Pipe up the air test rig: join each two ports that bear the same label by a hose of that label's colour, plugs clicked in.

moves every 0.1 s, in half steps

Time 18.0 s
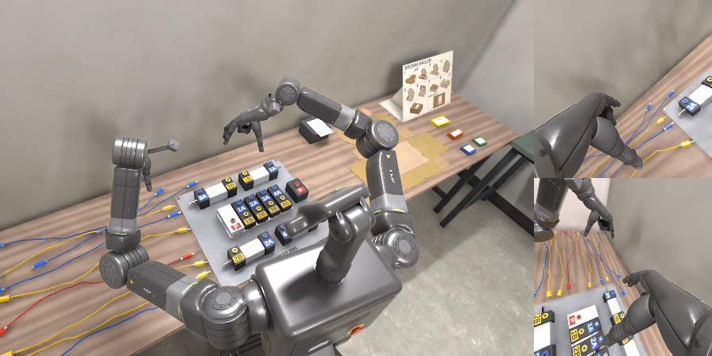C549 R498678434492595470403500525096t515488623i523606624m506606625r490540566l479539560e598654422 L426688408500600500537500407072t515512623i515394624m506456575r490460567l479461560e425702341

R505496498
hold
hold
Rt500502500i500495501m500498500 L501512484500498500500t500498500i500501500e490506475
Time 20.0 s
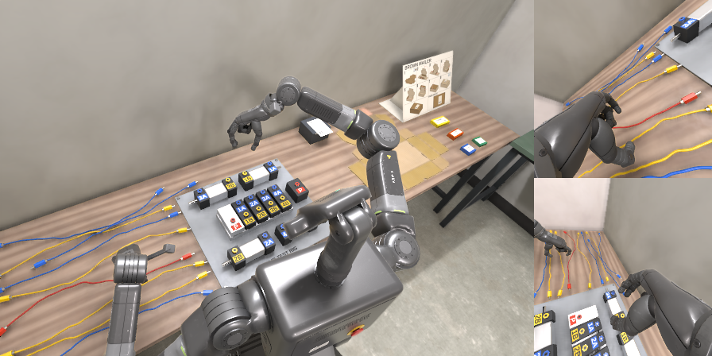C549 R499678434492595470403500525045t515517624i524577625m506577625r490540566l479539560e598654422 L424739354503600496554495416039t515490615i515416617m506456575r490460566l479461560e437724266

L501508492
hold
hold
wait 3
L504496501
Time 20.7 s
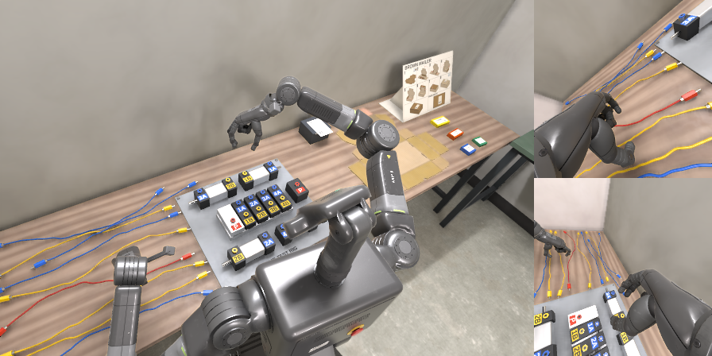C549 R499678434492595470403500525045t515517624i524577625m506577625r490540566l479539560e598654422 L424740354503600496554495416039t515490615i515416617m506456575r490460566l479461560e438725265

hold
hold
Li500500499
L503506499t501494492i501506491
L502514501t502489491i502511491
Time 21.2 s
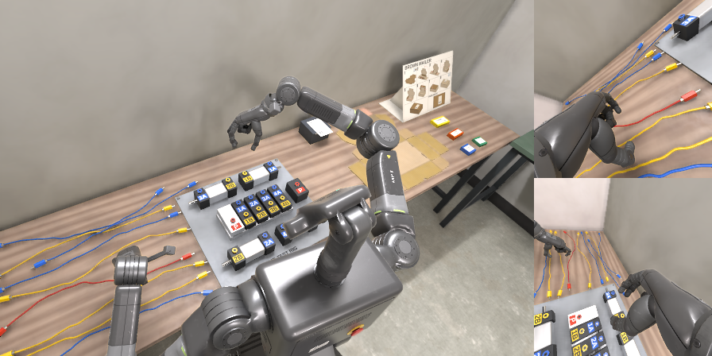C549 R499678434492595470403500525045t515517624i524577625m506577625r490540566l478539560e598654422 L424740354503600496554495416036t515488613i515418614m506456575r490460566l479461560e438725265

L504526501t501489493i502511494
L502534501t501491498i501510499
L494544504t501490500i501505500
L489550507t501493500i501505500
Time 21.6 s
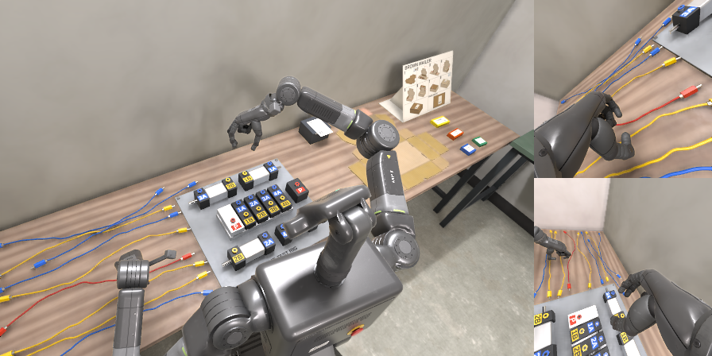C549 R499678434492595470403500525045t515517624i524577625m506577625r490540566l479539560e598654422 L424747355503600496554495416017t517475607i517431608m506456575r490460566l479461560e441727264

L496552505t499502500i500502499m500500499
L507550498t500500498i501509497m500500497r500499498l500499498
L512546496t500501500i500502500m500501500r500500501l501500500
L510542497t501497500i500501501m500500501r500500501
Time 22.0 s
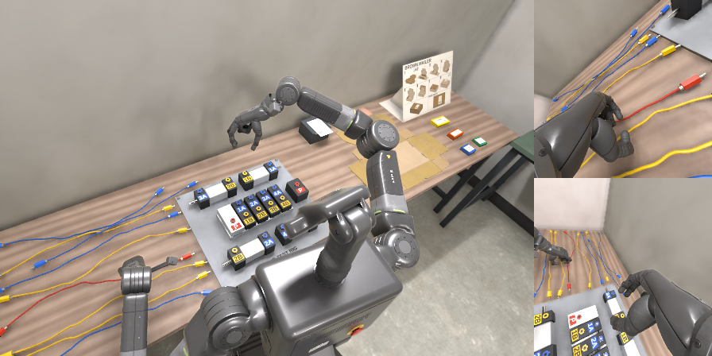C549 R499678434492595470403500525045t515517624i524577625m506577625r490540566l479539560e598654422 L424759355503600496554495416011t517473606i518437606m506457573r490460565l479461559e446731262

L504534499t500496499i500503499m500500501r500500501l501500500
L502526501t501490496i502509496m500500497r500500497l500500498
L502520501t500499500i500499500m500500501r500500499l499500500
L503514499498500499500r500500501l500500501
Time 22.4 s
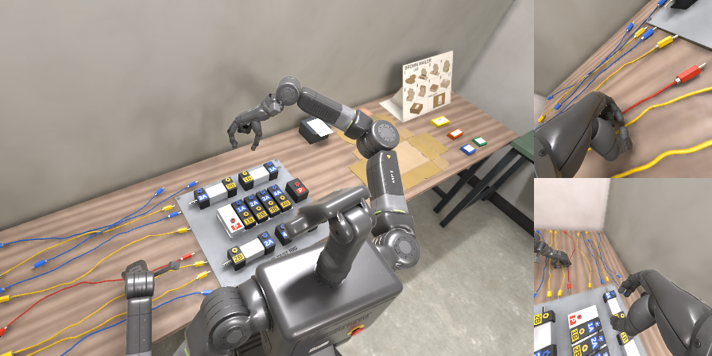C549 R499678434492595470403500525045t515517624i524577625m506577625r490540566l479539560e598654422 L424765355503600496554495416002t518466604i519441605m506457572r490460564l479461558e449733261

L503512499
L502508501t500502501
L502506501i499498501
Li499497502
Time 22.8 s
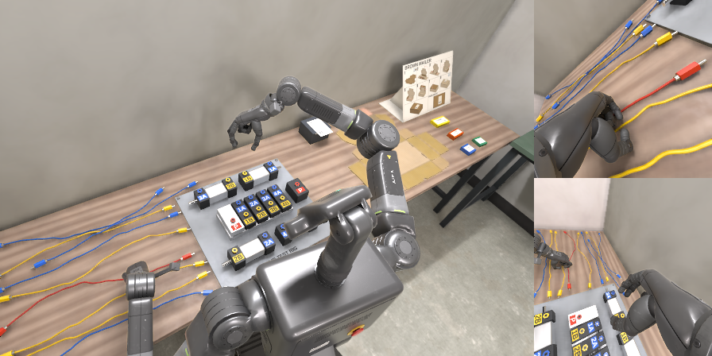C549 R499678434492595470403500525045t515517624i524577625m506577625r490540566l479539560e598654422 L424767355503600496554495416008t517470606i518437606m506457575r490460566l479461560e450733261

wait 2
Li499496503
hold
R501500504 Li499495503
hold
R499500504
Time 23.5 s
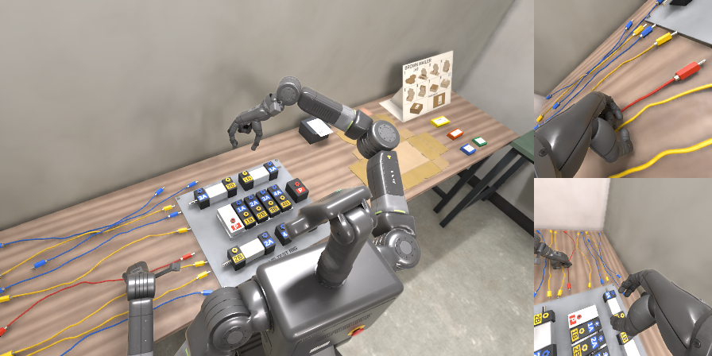C549 R499678434492595470403500525045t515517624i524577625m506577625r490540566l478539560e597654422 L424767355502600496554495416008t517470606i518437607m506457575r490460566l479461560e450733261

hold
Li499495503
Lt500497500i500500502
Lt500495500i500504501
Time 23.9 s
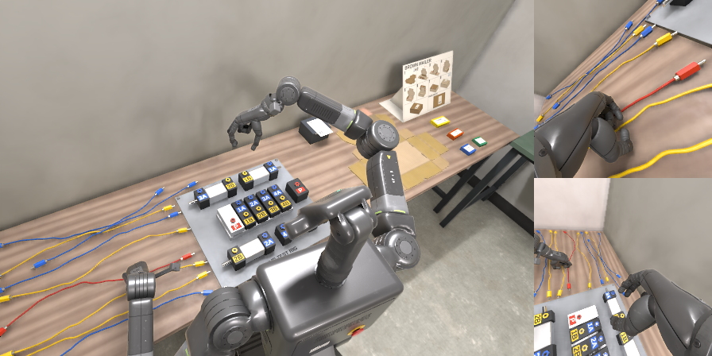C549 R499678434492595470403500525045t515517624i524577625m506577625r490540566l479539560e597654422 L424766355502600496554495416007t517469606i518438608m506457575r490460566l479461560e450733261

hold
L501506498498500499500t500497500i501505500
Lt500498500i501505500
Lt500498500i501505500
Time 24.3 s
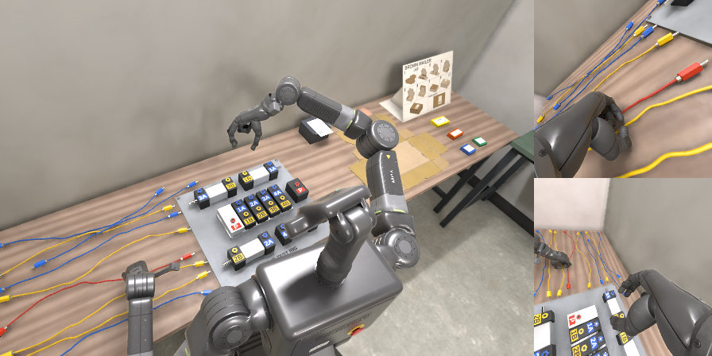C549 R499678435492595470403500525045t515517624i524577625m506577625r490540566l479539560e597654422 L424766355502600497554496416000t517464607i519442608m506457575r490460566l479461560e450733261

Lt500498500i499500500
Lt500498500i499499500
Lt500497500
hold
Lt500498500
Lt500497500
Lt500497500
Lt500497500
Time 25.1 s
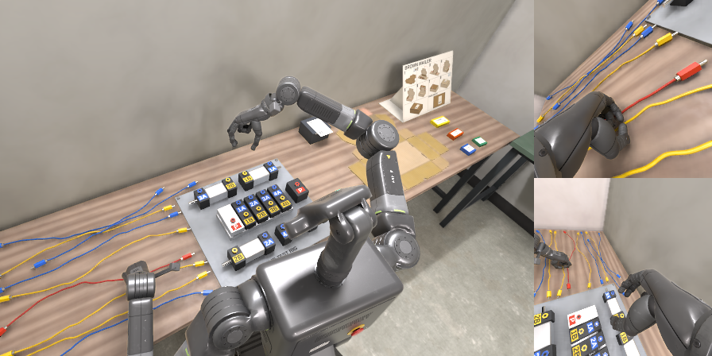C549 R499678434492595470403500525045t515517624i524577625m506577625r490540566l479539560e597654422 L424766355502600496554496416000t517459607i518440608m506457575r490460566l479461560e450733261

Lt500497500
Lt500497500
Lt500497500
Lt500496500
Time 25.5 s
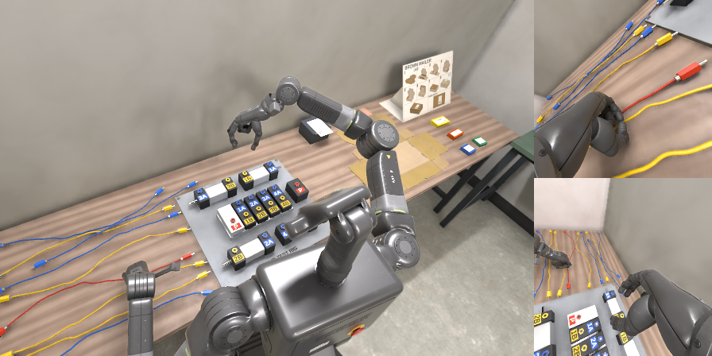C549 R499678434492595470403500525045t515517624i524577625m506577625r490540566l479539560e597654422 L424766355502600496554496416000t517455607i518440608m506457575r490460566l479461560e450733261

Lt500500499i500501499m500500499
Lt501497497i501505498m500500498r500500498l500500498
L503502499t501495496i501508497m500500497r500500497
L503480497t501493496i501508497m500500497r500500497l501500497
L501454498m500500497r500500497
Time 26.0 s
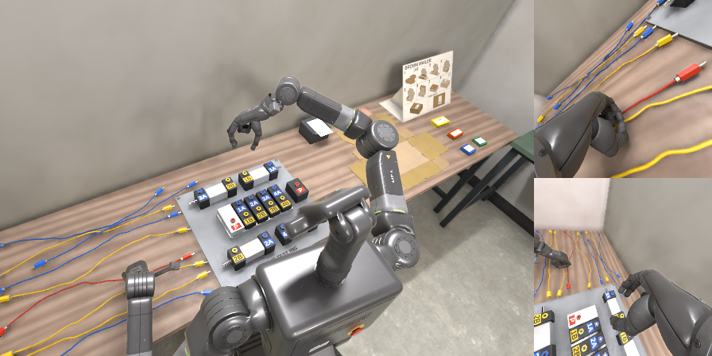C549 R498678435492595470403500525045t515517624i524577625m506577625r490540566l479539560e597654422 L424764355503600496554495416000t517456606i518441608m506457571r490460563l479461557e449733261

L492420504m500500497r500500497l501499497
L488394511m500500497r500500497
L487384512500502500500m500500497r500500497l500500498
L491384514503506499500m500500497r500500497l500500498
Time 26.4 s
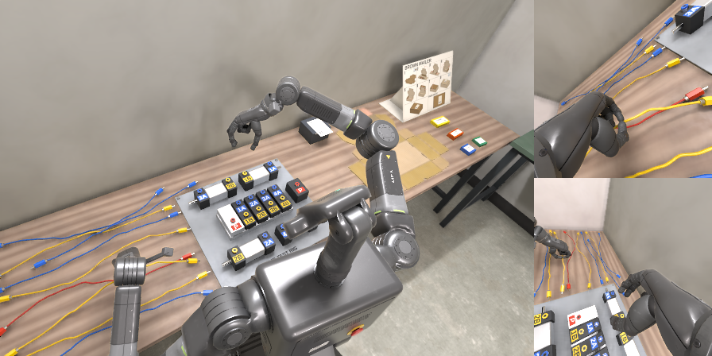C549 R498678434492595470403500525045t515517624i524577625m506577625r490540566l479539560e597654422 L421743357503600496553495415000t517456606i518441608m506456567r490460560l479460554e439727266

L497384514505510498500m500500497l500500498
L506384513507516498500m500500497r500499498l500499498
L517388512509522499500
L528388512513526498500m500499498l500499499
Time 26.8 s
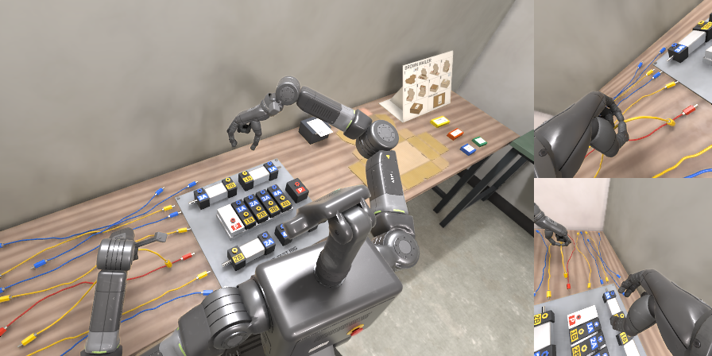C549 R498678435492595470403500525045t515517624i524577625m506577625r490540566l478539560e597654422 L423719360503600501542500409000t517456606i518441608m506456564r490459557l479459552e428717272

L538396511514530496500r499499499l500499499
L545400511517532495500m500499499
L547404512517534495500r500499499
L545408511517534495500r500498499
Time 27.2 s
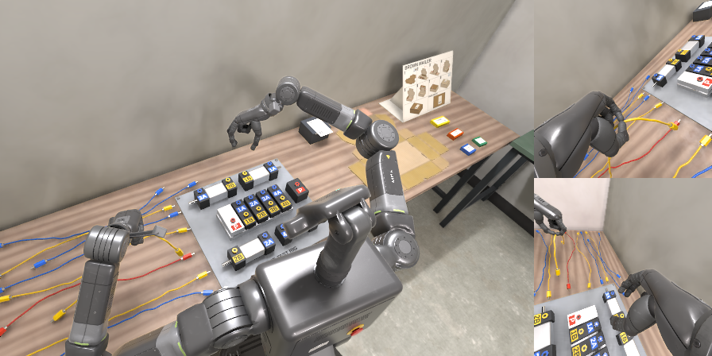C549 R498678435492595470403500525045t515517624i524577625m506577625r490540566l479539560e597654422 L432698363507599512519510402000t517456606i518441608m506455563r490458556l478458551e421708277

L542412513517532495500
L535420514515530494500
L529424514514528496500
L524428515514524496500
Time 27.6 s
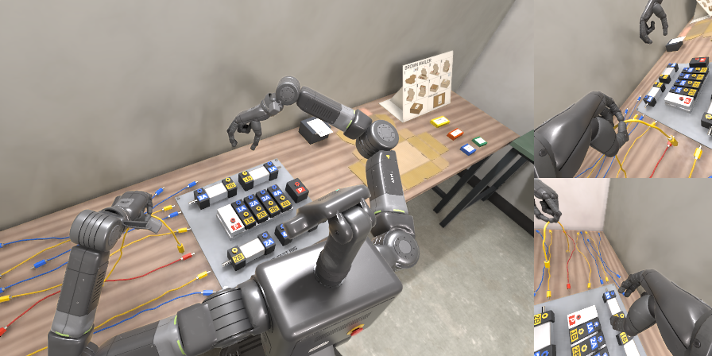C549 R498678435492595470403500525045t515517624i524577625m506577625r490540566l479539560e597654422 L439682366513597520498520402000t517456606i518441608m506455563r490457556l478458551e417695279

L523434514511520498500
L523440514510518497500
L521444514510518497500
L519446513510516497500
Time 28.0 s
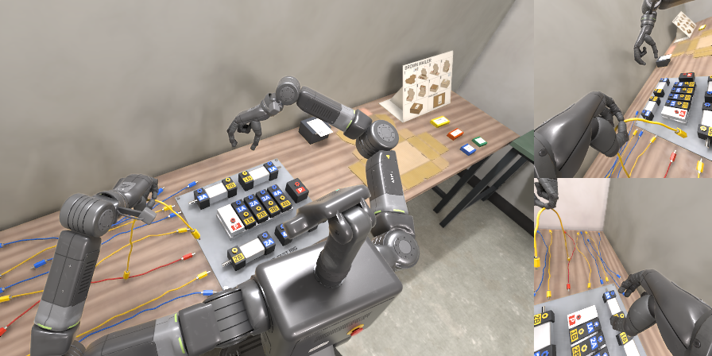C549 R498678435492595470403500525045t515517624i524577625m506577625r490540566l479539560e597654422 L443670370518595524485527405000t517456606i518441608m506455563r490457556l478458551e416680277

L521440514509516499500
L523432514509520499500
L528418518511522498500e517404493
L533402522514524496500e521404507
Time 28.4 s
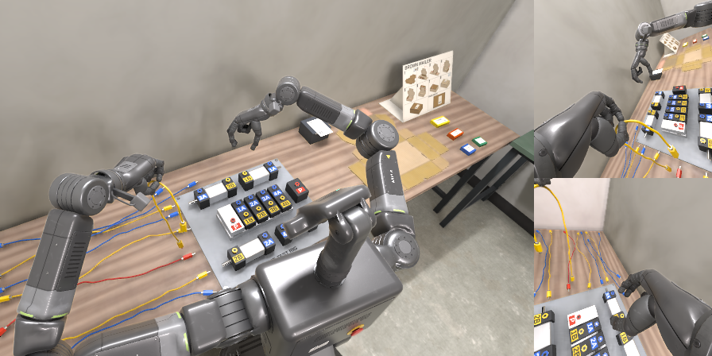C549 R498678434492595470403500525045t515517624i524577625m506577625r490540566l479539560e597654422 L448654373522593528472534410000t517456606i518441608m506455563r490457556l478458551e419660273

L536396525514526496500
L536394525514528496500
L538394526514528496500
R501498498 L536396523514528496500e511446553
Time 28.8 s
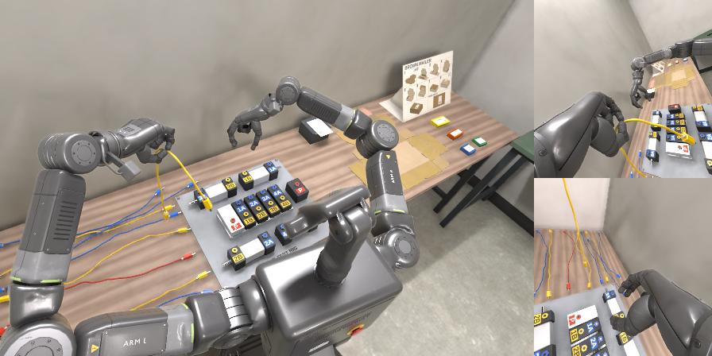C549 R498678435492595470403500525045t515517624i524577625m506577625r490540566l479539560e597654422 L455632379530590532456542421000t517456606i518441608m506455563r490457556l478458551e424641279

R486500493 L536396523514526496500e505462565
R467502486 L535400523512526496500e504470573
R452504481 L531408521512524496500e505474576
R442502478 L529414521512522496500e507478577
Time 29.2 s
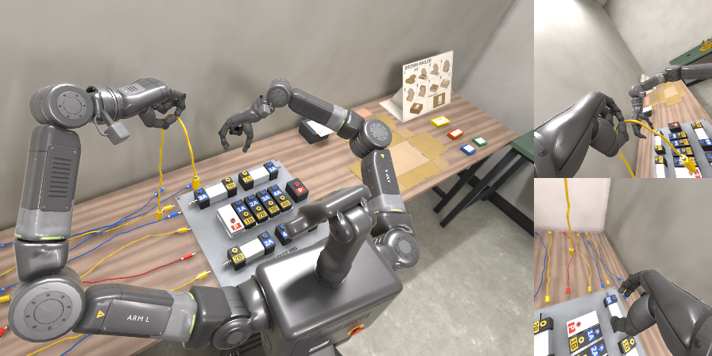C549 R490679432493595470403500525045t515516624i524577625m506577625r490540566l479539560e592654422 L461612385538586533443550435000t517456606i518441608m506455563r490457556l478458551e425633294

R438502476 L528422518510520497500e513478572
R439502475 L526430516510518497500e514482568
R439502475 L525438513509516499500e517484561
R440504477 L521446512507512498500e519484555
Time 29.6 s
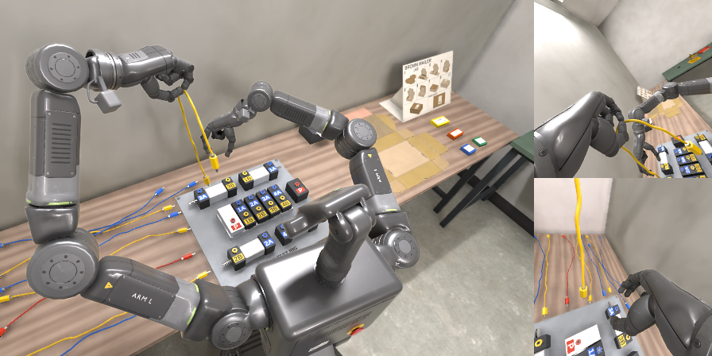C549 R477680427493595470403500525045t515516624i524577625m506577625r490540566l478539560e580653420 L466598388543584534436555446000t517456606i518441608m506455563r490457556l478458551e428629309

R438504476 L518454508504510499500e519488549
R442504478 L515464505504508499500e515492541
R453502482 L511472504504508499500e514492532
R469502487 L509478503503506499500e513494524
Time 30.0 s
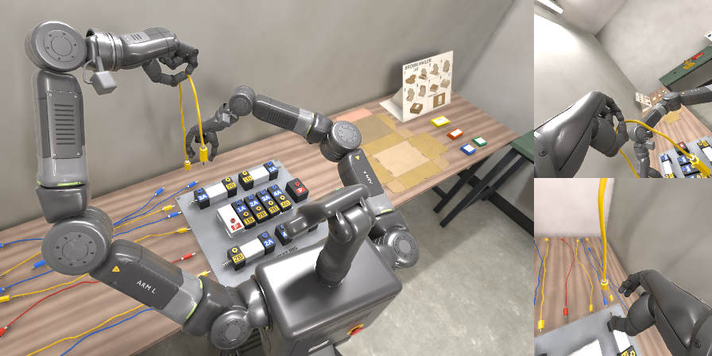C549 R465681423493595470403500525045t515516624i524577625m506577625r490540566l478539560e568652416 L468591390546582533434557452000t517456606i518441608m506455563r490457556l478458551e431626318

R486498493
L508494501
hold
R503498497
